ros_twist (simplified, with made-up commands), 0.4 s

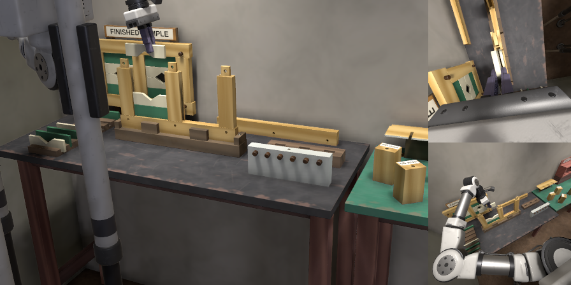R 709 84 303, 1 -24 -97, -100 0 -1, 8. Base. Camera -643 -821 630, 82 43 -37, 45 -89 -4

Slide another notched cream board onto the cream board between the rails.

twist: {linear: {x: -0.008, y: -0.011, z: -0.076}, angular: {x: 0.00, y: 0.00, z: 0.00}}
gripper: {position: 0.000}
cmd_vel: {linear: {x: 0.000, y: 0.000}, angular: {z: 0.000}}
